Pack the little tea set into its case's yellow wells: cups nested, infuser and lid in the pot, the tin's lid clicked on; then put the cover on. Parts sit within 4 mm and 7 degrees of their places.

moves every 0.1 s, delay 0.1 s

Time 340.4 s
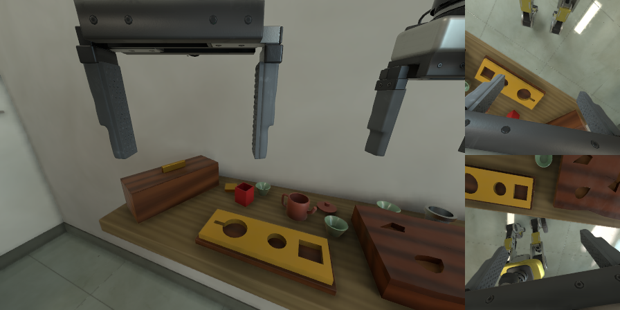C520 R559518299500600500600500500110e602484245 L491514287500600500400500500110e425477264 E500520

hold
R500497500 L500497500
R500491500e500491500 L500491500e500491500
R500483500e500482500 L500483500e500482500
R500477500e500478500 L500477500e500478500
R500475500e499478500 L500475500e501479500
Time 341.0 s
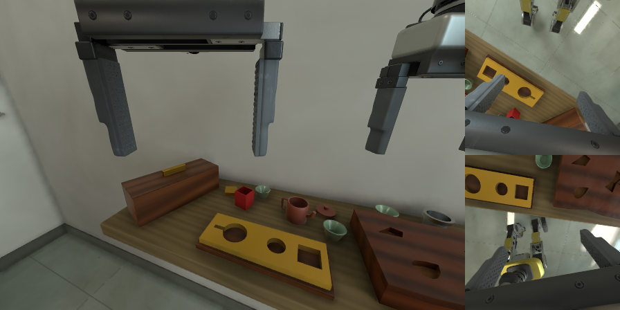C520 R560517300500600500600500500110e602485245 L491513287500600500400500500110e426478264 E500520

R500477500e499479500 L500477500e501479500
R500479500e500479500 L500480500e500480500
R500480500e500479500 L500480500e500480500
R500483500e501481500 L500483500e499480500
R500491500e502486500 L500491500e498485500
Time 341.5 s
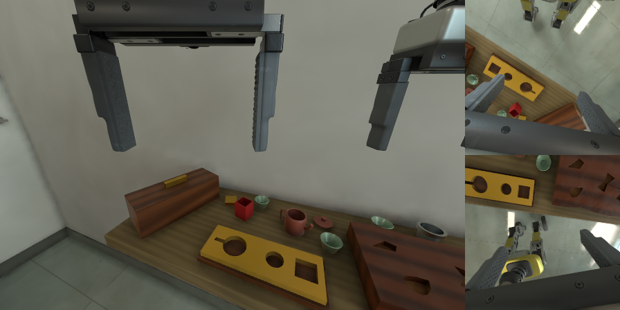C520 R560516300500600500600500500110e601485245 L491512287500600500400500500110e426478263 E500520

hold
L500500500
hold
hold
hold
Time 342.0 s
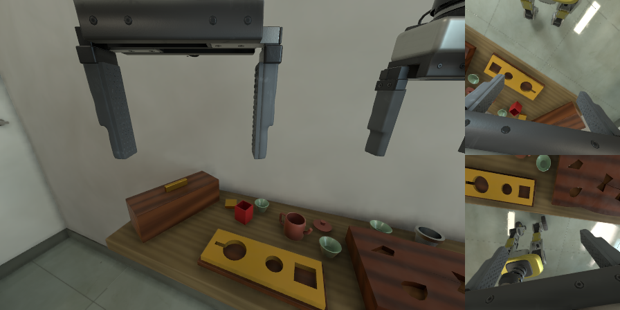C520 R560518300500600500600500500110e602484245 L491514287500600500400500500110e425477263 E500520

B500500498
B500500492
B500500484
B500500475
L501500500 B500500468
B500500460
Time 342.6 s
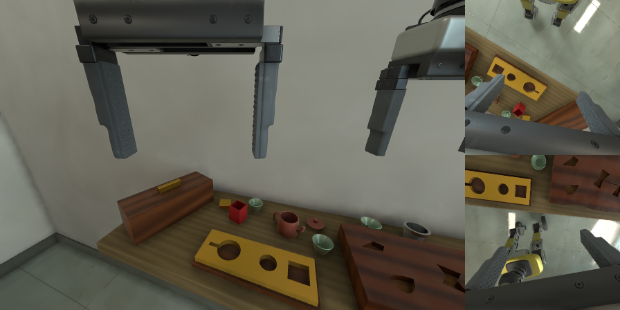C520 R560518299500600500600500500110e602484245 L491514287500600500400500500110e426477263 E500520

B500500453
R501500499 B500500447
B500500441
B500500436
B500500431
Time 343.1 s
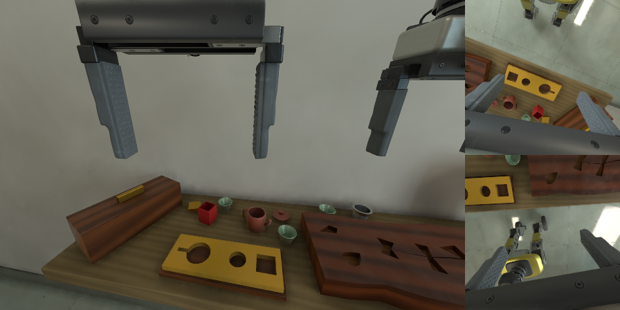C520 R560518299500600500600500500110e602484245 L492514287500600500400500500110e426477264 E500520

B500500427
B500500423
L501500500 B500500421
B500500419
B500500418
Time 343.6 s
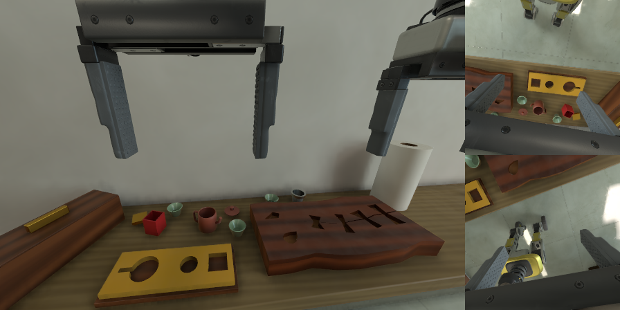C520 R560518299500600500600500500110e603484242 L492514287500600500400500500110e427477266 E500520

B500500418
B500500419
B500500421
B500500423
B500500426
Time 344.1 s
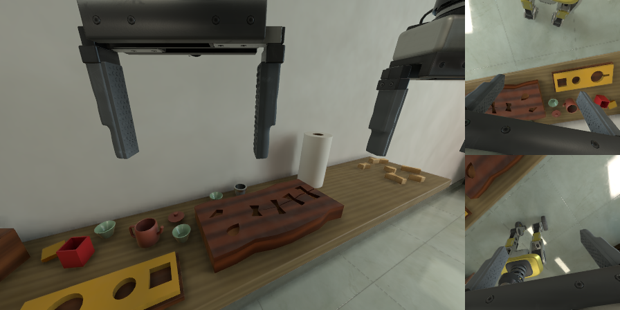C520 R560518299500600500600500500110e602484245 L492514287500600500400500500110e426477264 E500520

B500500430
B500500434
B500500439
B500500445
B500500452
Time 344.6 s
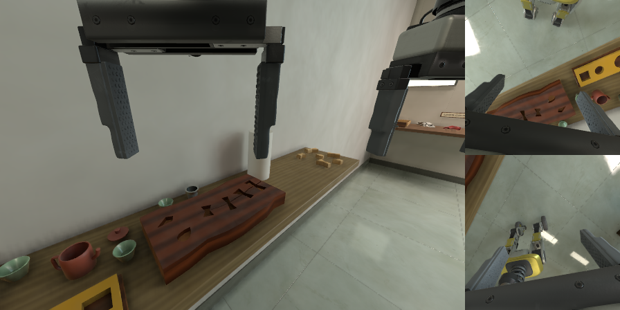C520 R560518299500600500600500500110e602484245 L492514287500600500400500500110e426477264 E500520

L499500500 B500500459
B500500466
B500500473
B500500481
R499500501 B500500490
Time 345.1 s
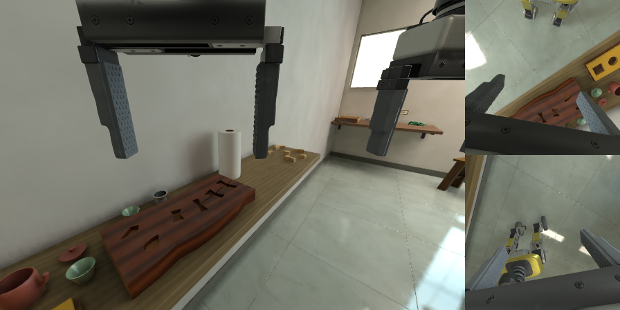C520 R560518299500600500600500500110e602484245 L492514287500600500400500500110e426477264 E500520

L499500500
hold
hold
hold
hold
E500491
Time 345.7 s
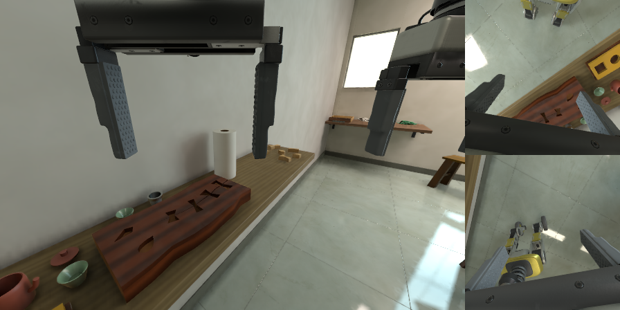C520 R560518300500600500600500500110e602484245 L491514287500600500400500500110e425477264 E500520

E500472
E500445
E500417
E538428
E588455
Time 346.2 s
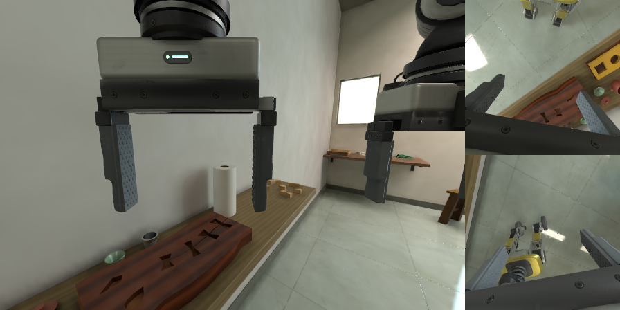C506 R560523299500600500600500499110e602489245 L492519287500600500400500501110e426482264 E500506

E632482
E656495
E666499
E618549
E565595
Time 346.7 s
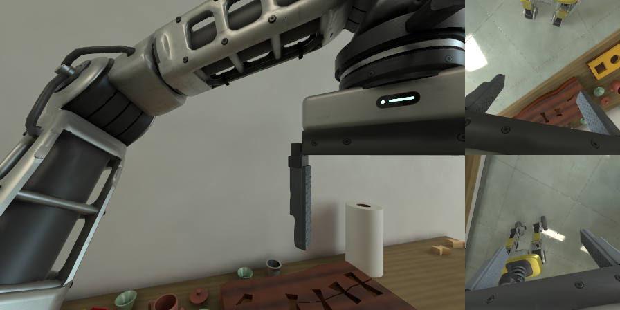C500 R593525242500600500574500433110e587491173 L534521278500600500426500567110e469485305 E542501

E524624
E507622
E502603
E501577
E500547
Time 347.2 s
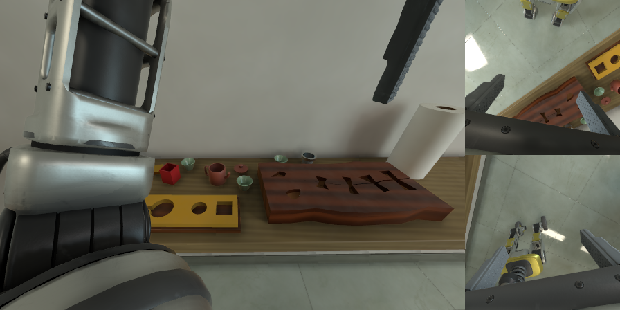C534 R594512229500600500564500423110e579478162 L540508273500600500436500577110e480471309 E550535

hold
hold
hold
hold
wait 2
L498505506500496500468
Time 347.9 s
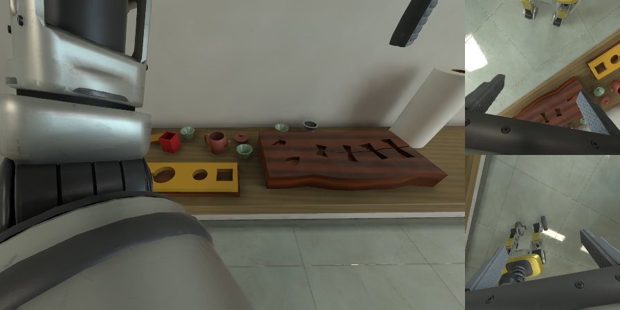C541 R594510230500600500564500423110e579476163 L540506274500600500436500577110e480469310 E550541

L495510513500491500500
L493515521500487500500
L492519527500484500500
L491521529500482500500e480507514
L490521528500482500500e480507512
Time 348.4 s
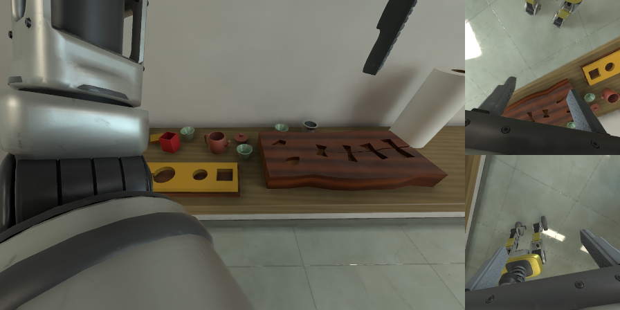C541 R594510230500600500564500423110e579476163 L538512283500600500423500564078e475471316 E550541

L490521528500482500500e481508512
L491521528500482500500e483510514
L491520529500482500500e487516519
L491521529500482500500e488518519
L491521529501482500500
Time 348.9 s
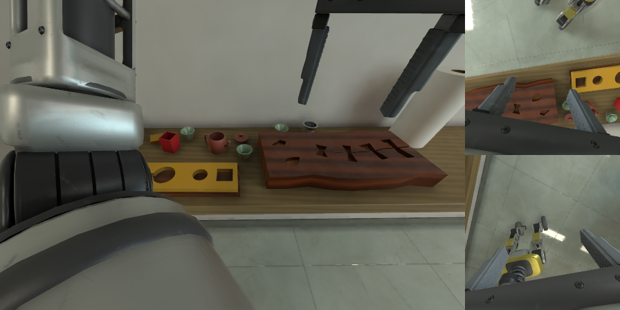C541 R594510230500600500564500423110e579476163 L532524299500600499406501534078e465477324 E550541

L490521528501482500500
L490521528500482500500e487519515
L491521528500482500500e488522516
L491521529500482500500
L491521528500482500500
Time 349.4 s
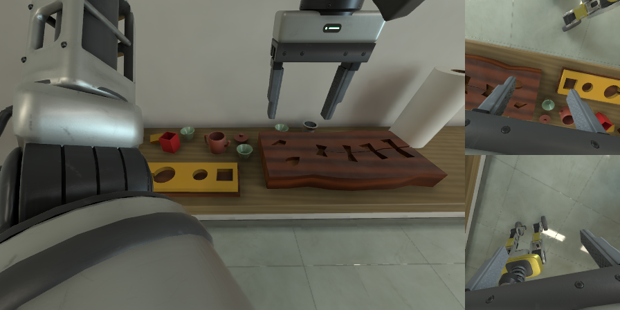C541 R594510230500600500564500423110e579476163 L527535314500600500400500499078e457487332 E550541

L491521528500482500500e488519511
L491521528501482501500e489521511
L490521529501482500500
L491521528500482500500
L491521528500482500500e490519507
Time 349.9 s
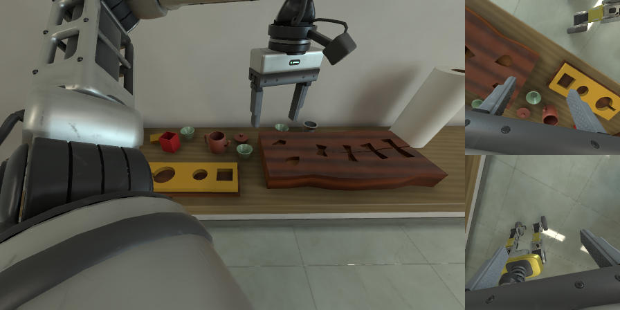C541 R594510230500600500564500423110e579476163 L523546328500600500405500469078e450498338 E550541

L491521528500482500500e490521507
L491521529500482500500
L491521529501482500500
L491520528501482500500e492519504
L490521528500482500500
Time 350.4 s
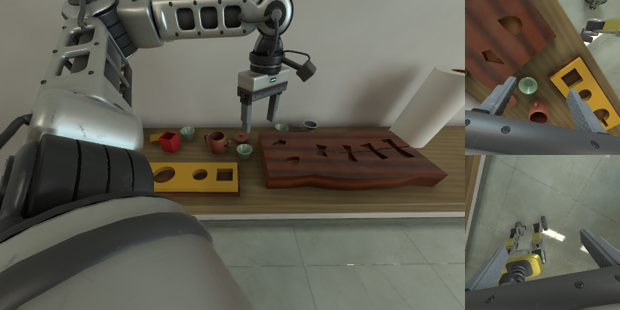C541 R594510230500600500564500423110e579476163 L517558344500600499422500438078e445508341 E550541

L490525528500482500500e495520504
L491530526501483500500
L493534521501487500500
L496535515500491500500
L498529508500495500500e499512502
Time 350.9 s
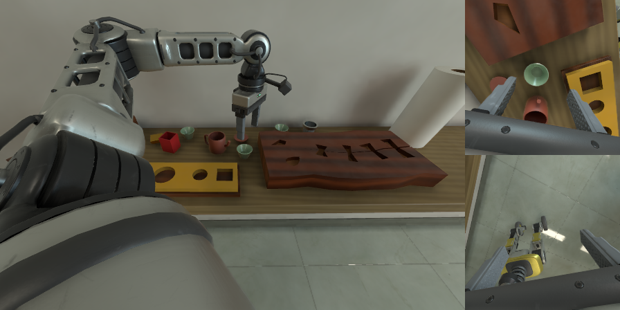C541 R594510230500600500564500423110e579476163 L512574360500600500448500415078e442518343 E550541

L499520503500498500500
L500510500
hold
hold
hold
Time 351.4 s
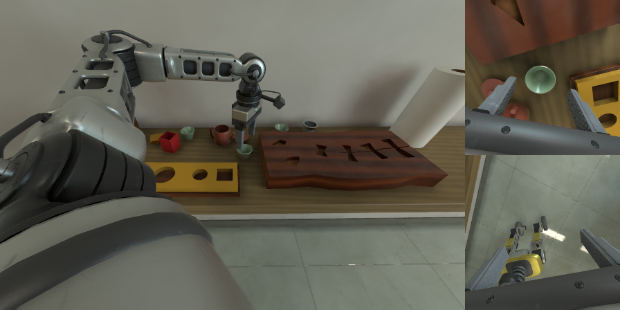C541 R594510230500600500564500423110e579476163 L511583362500600500452500412078e442521343 E550541

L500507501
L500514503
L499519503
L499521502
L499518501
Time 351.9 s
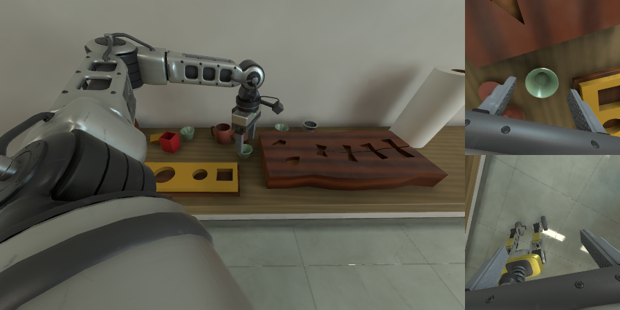C541 R594510230500600500564500423110e579476163 L511589363500600500452500412078e443523344 E550541

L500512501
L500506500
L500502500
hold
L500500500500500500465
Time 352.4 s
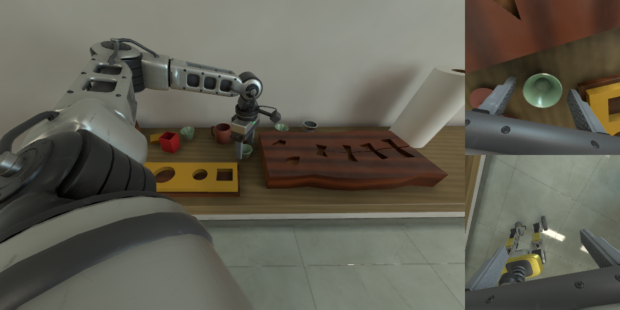C541 R594510230500600500564500423110e579476163 L511595363500600500452500412078e443524344 E550541

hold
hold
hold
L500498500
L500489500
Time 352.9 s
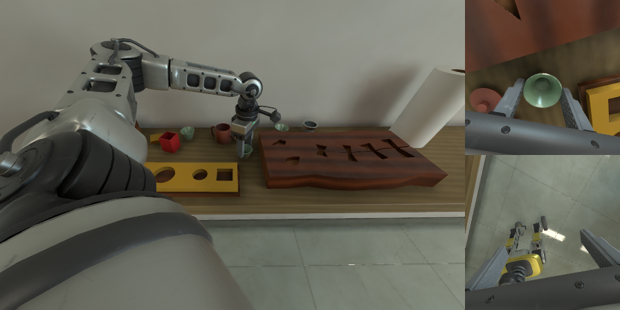C541 R594510230500600500564500423110e579476163 L511595363500600500452500412054e443524344 E550541

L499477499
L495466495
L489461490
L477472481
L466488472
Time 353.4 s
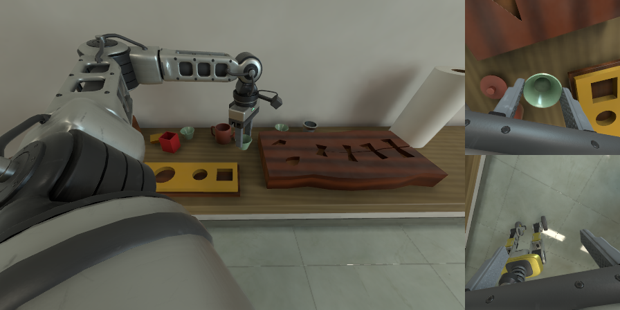C541 R594510230500600500564500423110e579476163 L510583362500600500452500412054e439523342 E550541

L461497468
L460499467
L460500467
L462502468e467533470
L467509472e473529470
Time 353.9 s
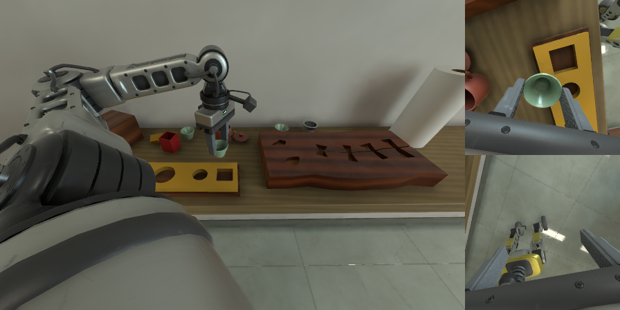C541 R594510230500600500564500423110e579476163 L488577345501600500452501412054e418536331 E550541

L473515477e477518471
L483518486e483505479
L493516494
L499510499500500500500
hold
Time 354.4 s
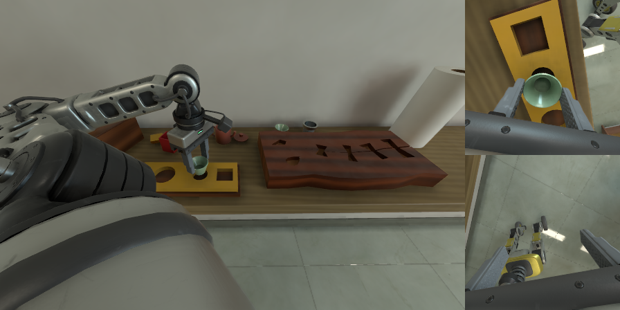C541 R594510230500600500564500423110e579476163 L476584334500600500452500412054e408544318 E550541

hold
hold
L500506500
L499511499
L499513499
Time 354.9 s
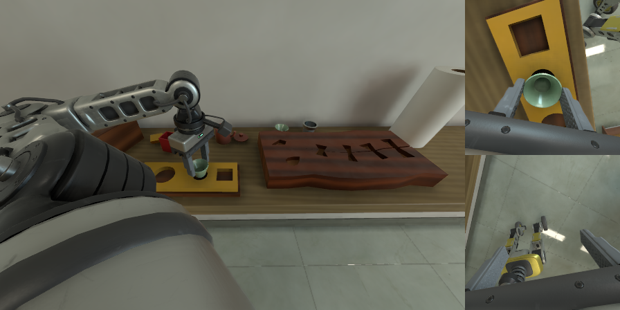C541 R594510230500600500564500423110e579476163 L476587334500600500452500412054e407544317 E550541

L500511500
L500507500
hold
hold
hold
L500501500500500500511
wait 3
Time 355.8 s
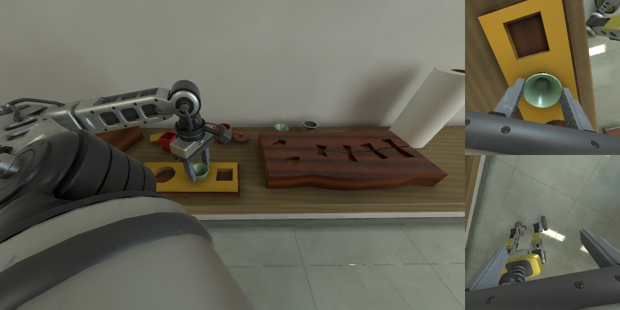C541 R594510230500600500564500423110e579476163 L476591334500600500452500412054e407544317 E550541

hold
hold
L500493501
L499482502
L497473509500498500500
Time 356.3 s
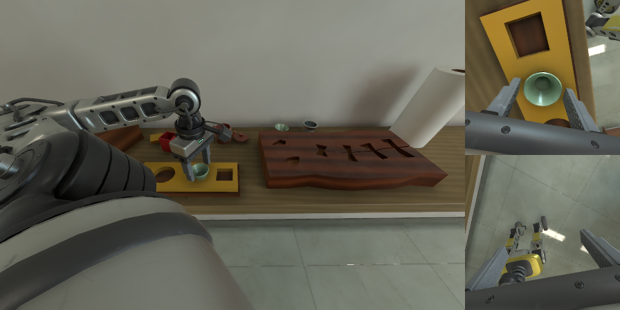C541 R594510230500600500564500423110e579476163 L476589335500600500452500412065e407544317 E550541

L492467521500494500500
L488471533500491500500e502489505
L485482542500489500500
L483492548500488501513
L482496550500487501500
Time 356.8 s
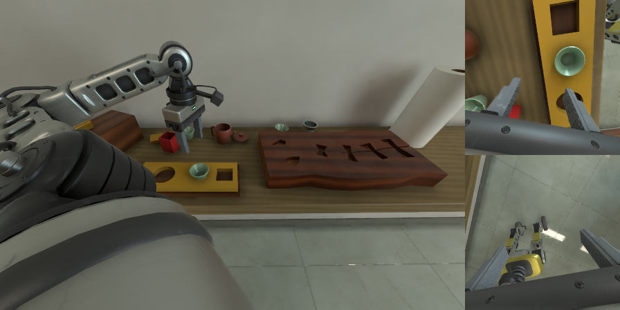C541 R594510230500600500564500423110e579476163 L470575351501600500466500406065e408540319 E550541

L481498549500487500500
L482498549501487500500
L482499550501487500500
L482500550501487501500
L483507544501488501500
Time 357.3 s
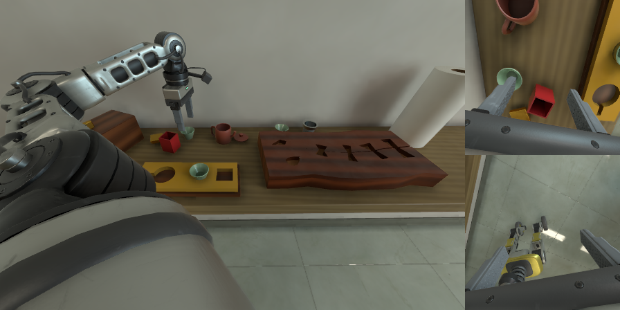C541 R594510230500600500564500423110e579476163 L461574375501600499487499401078e413536325 E550541

L487519534501491500500
L491525523501494500500
L496523511
L499515503
L500506501
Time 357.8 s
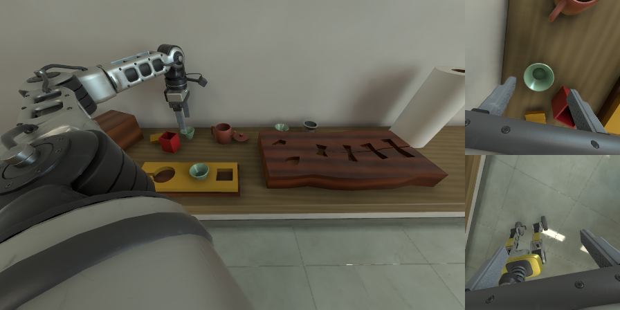C541 R594510230500600500564500423110e579476163 L455583391500600499502499400078e417534330 E550541

L500502500
hold
hold
L500511503
L500522505
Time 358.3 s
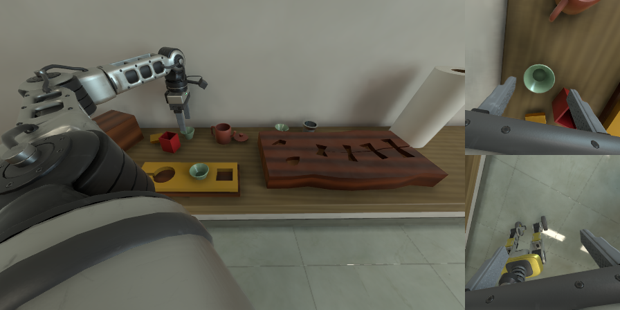C541 R594510230500600500564500423110e579476163 L455585391501600500502500400078e417534330 E550541

L500524504
L500520502
L500511500
hold
L500500500
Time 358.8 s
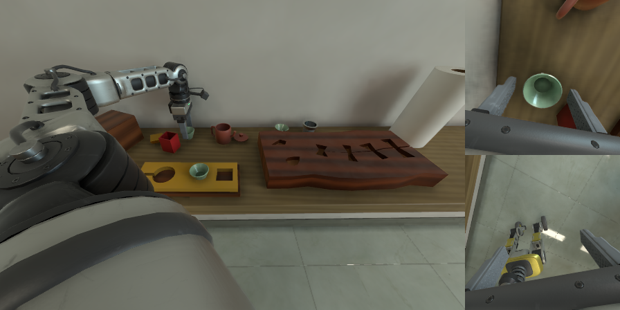C541 R594510230500600500564500423110e579476163 L455595392500600500502500400078e418534331 E550541

L500500500500500500465
hold
hold
hold
L500498500
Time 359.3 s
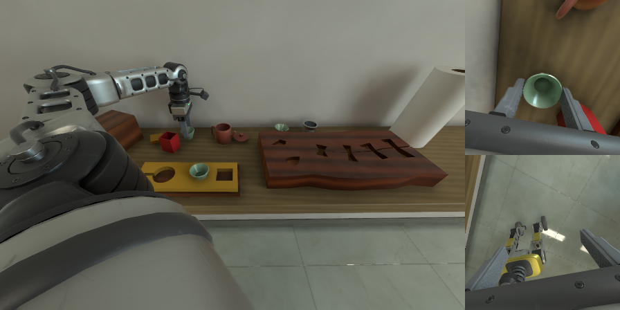C541 R594510230500600500564500423110e579476163 L455595392500600500502500400054e418534330 E550541

L500488499
L502476496
Re501500500 L506466485e493504494
L509463473
L513470462
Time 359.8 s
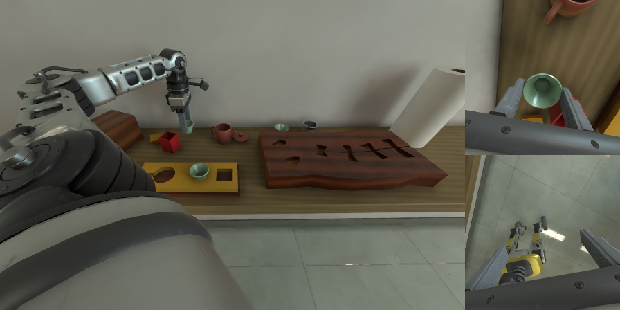C541 R594510230500600500564500423110e579476163 L457583388501600500502500400054e417535329 E550541

L516481454
L518487450
L519490449e490508488
L519491449e494507492
L519491449e495502494
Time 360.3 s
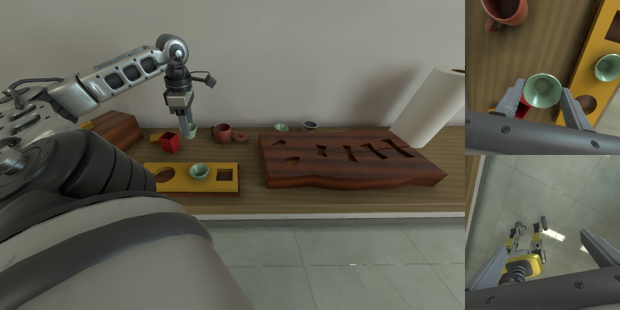C541 R594510230500600500564500423110e579476163 L466574362500600501502501400054e410538322 E550541

L518492449e497497496
L518496451
L515509458
L511521468
L507524482
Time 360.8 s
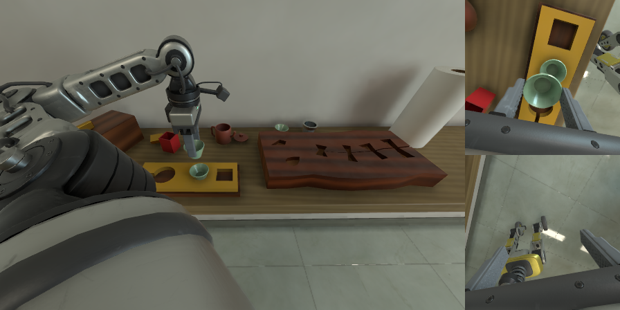C541 R594510230500600500564500423110e579476163 L475574338500600501501501400054e408538320 E550541

L503520493
L501511498
L500503499
hold
hold
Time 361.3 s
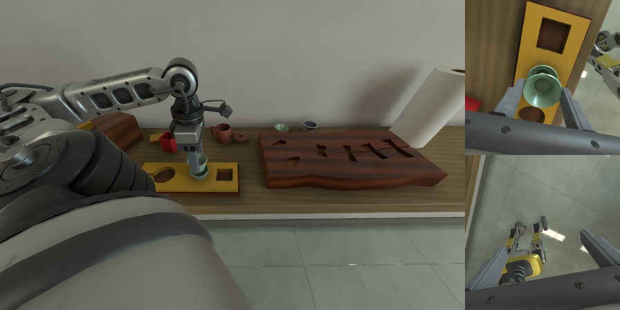C541 R594510230500600500564500423110e579476163 L476581334500600500502500400054e407538318 E550541

L500505500
L500510500
L500511500
L500511501
L500511500
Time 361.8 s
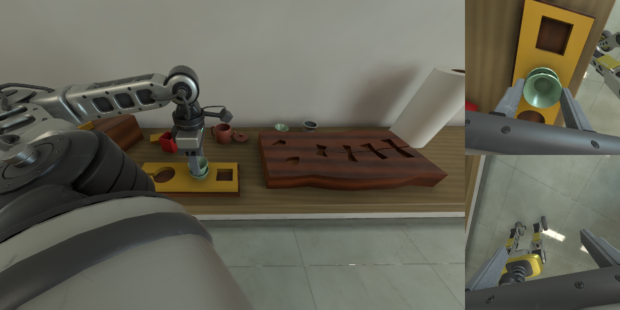C541 R594510230500600500564500423110e579476163 L476585334500600500501500400054e407538318 E550541

L500509500e500504499
L500505500e499503499
Le501502500
hold
hold
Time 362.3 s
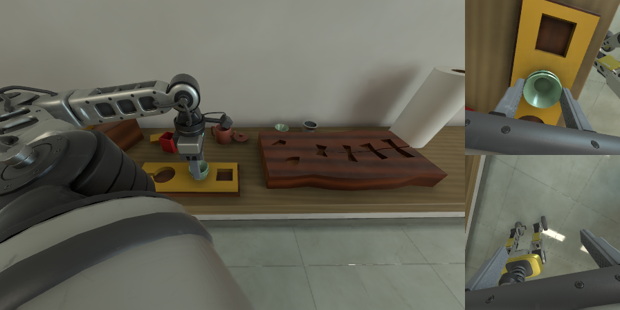C541 R594510230500600500564500423110e579476163 L476588334500600500501500400054e406539317 E550541

L500500500500500500511
hold
hold
hold
L500498500
L501488501
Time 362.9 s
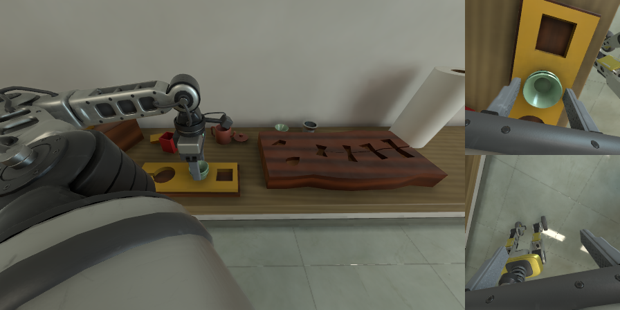C541 R594510230500600500564500423110e579476163 L476588334500600500502500400065e406539317 E550541

L504476503500502500500
L512468511500507501500
L521466518500513501513
L528476524500516502500
L531488526501518502500
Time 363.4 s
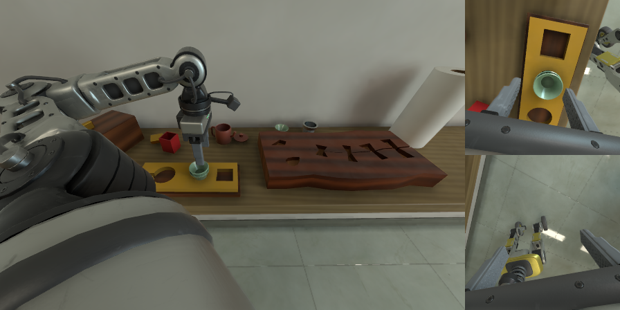C541 R594510230500600500564500423110e579476163 L481575339500600500491500400065e413536325 E550541

L532496527501519502500
L532499527501519501500
L532501528501519501500
L532501528501519501500
L532500527501518501500
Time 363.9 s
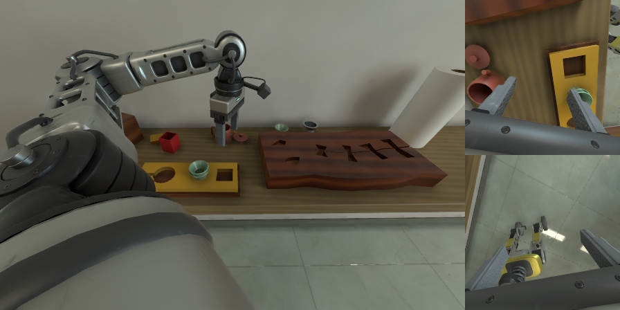C541 R594510230500600500564500423110e579476163 L499572354496600502457500410078e431529339 E550541

L532500528502518501500e535490513
L532500528502519501500
L532500528502519501500
L532500527502519501500
L533500528502519501500
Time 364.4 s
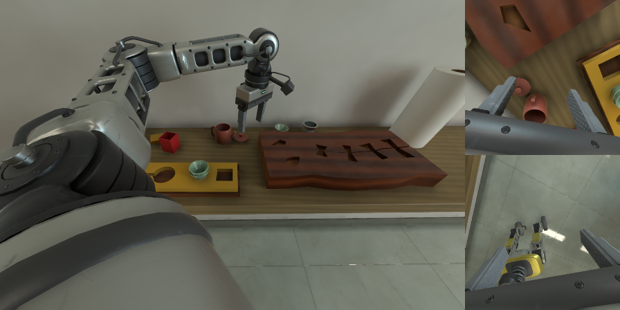C541 R594510230500600500564500423110e579476163 L517572369495600505428500431078e451525346 E550541

L533500528502519501500
L532500528502518501500
L532500528502518500500
L533501528502519500500
L533502528502519500500
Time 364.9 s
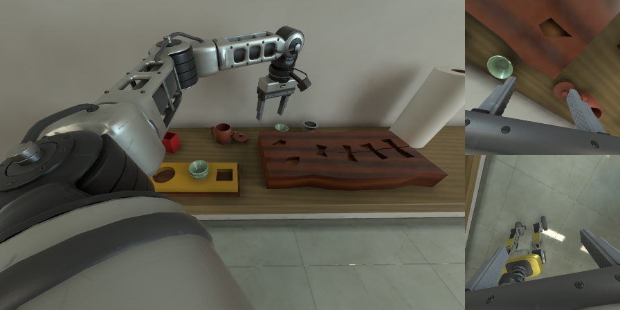C541 R594510230500600500564500423110e579476163 L535572384495599509408500460078e472524348 E550541

L532506527503518500500
L527517524502516500500
L521526519502512500500
L512527511502507500500
L505521505501503500500
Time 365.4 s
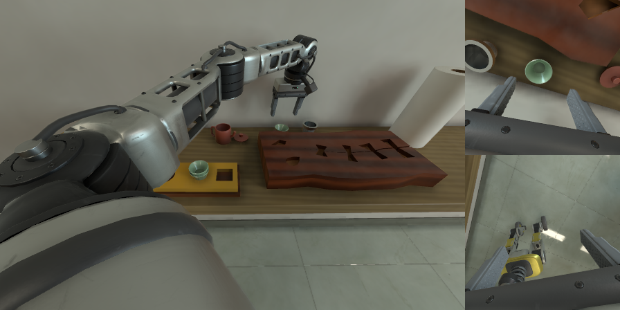C541 R594510230500600500564500423110e579476163 L550579397498599513401500490078e497527342 E550541

L501511502
hold
hold
hold
L499512500
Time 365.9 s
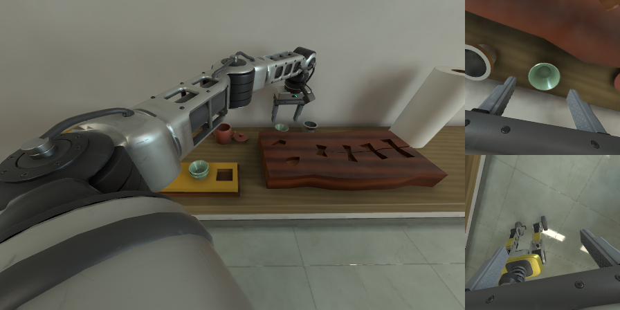C541 R594510230500600500564500423110e579476163 L552584398499599514400500493078e500530340 E550541

L498523500
L498525501
L499519501
L500510500
hold
